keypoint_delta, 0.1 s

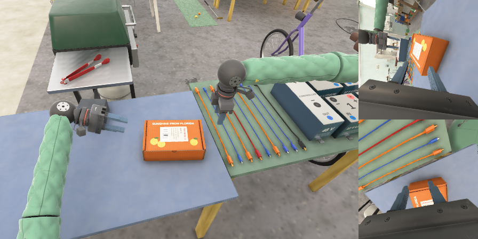R 185 592 551, 0 100 3, 5 3 -100, 50. L -189 620 512, 94 34 5, -34 94 -2, 50. Base. Camera 759, 4 75 66, 100 -5 0

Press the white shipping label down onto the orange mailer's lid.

done
